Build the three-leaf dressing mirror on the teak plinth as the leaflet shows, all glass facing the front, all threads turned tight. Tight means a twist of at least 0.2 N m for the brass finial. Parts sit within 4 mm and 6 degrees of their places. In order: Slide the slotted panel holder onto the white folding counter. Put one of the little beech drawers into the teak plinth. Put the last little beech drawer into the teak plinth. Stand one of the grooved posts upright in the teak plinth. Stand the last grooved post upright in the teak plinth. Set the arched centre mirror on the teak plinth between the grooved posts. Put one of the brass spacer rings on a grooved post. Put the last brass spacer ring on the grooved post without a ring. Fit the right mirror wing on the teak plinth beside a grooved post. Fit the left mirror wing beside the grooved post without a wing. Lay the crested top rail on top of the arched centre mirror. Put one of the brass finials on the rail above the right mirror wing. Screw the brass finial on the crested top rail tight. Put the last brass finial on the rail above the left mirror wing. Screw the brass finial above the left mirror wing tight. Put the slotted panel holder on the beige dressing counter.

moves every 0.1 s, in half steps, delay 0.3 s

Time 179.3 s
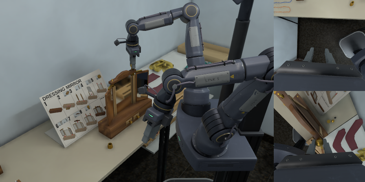C533 R492667574500600500481500598025e568592586 L508656413468594486557530576038e603587421

R502498500500614500500
R502498498500618500500
R502498500500616500500
R502498500500616500500
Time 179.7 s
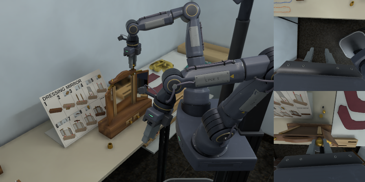C533 R492667574500600500564500577025e568591584 L508656413468594486557530576038e603587421

R502498500500618502500
R502498500500618502500e502500498
R502498500500616500500
R502498500500618500500
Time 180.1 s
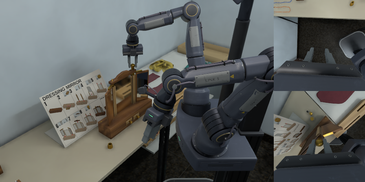C533 R492667574500600500600500502025e568590582 L508656413468594486557530576038e603587421

R502498500500614502510
R502498500500584502500
R502498500500550500500
R502498500500520500500
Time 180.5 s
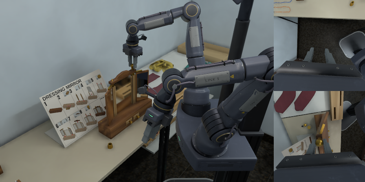C533 R492667574500600500566500425025e568590581 L508656413468594486557530576038e603587421

R502498500500494500500
R502498500500474500500
R502500500500458500500
R502500500500428500500
